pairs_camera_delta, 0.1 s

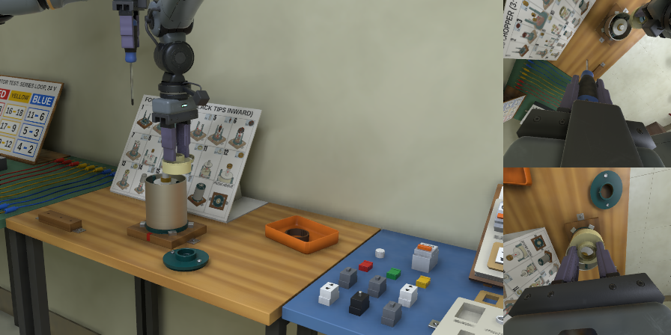R -164 -31 1245, -1 96 27, -56 21 -80, 33. L -285 -295 1346, -2 96 27, -9 26 -96, 30. Base. Camera 514, 1 -96 -27

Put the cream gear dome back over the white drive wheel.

R: position x=-25 y=-2 z=+35 rotation rx=+0.3 ry=-0.1 rz=+0.0 grip=-12 | L: position x=+0 y=+0 z=+0 grip=-29 | base forward=+0 left=+0 turn_left=+0.0
